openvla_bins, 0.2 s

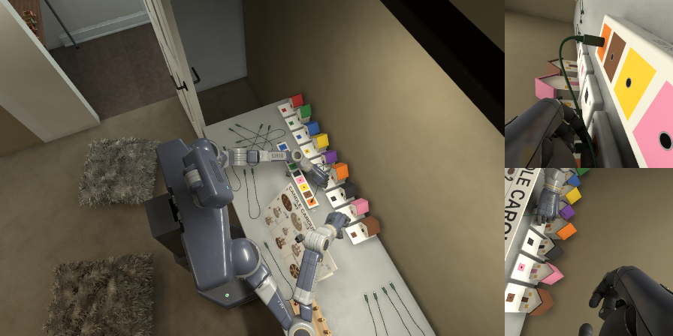R 360 240 1270, 66 42 62, 14 -89 44, 12, tips 17 28 106, 17 66 108, 6 44 74, -10 40 66, -21 39 60. L 393 72 1717, 69 20 69, -37 -73 58, 0, tips 15 -37 105, 18 -58 110, 7 -45 63, -10 -44 56, -22 -42 51. Base. Camera 1607, -3 -45 -89

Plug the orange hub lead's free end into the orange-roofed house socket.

128 128 128 128 128 128 31 128 128 128 128 128 128 128 128 128 128 128 128 128 128 128 126 130 129 128 128 128 0 128 128 128 128 128 128 128 128 128 128 128 128 128 128 128 128 128 128
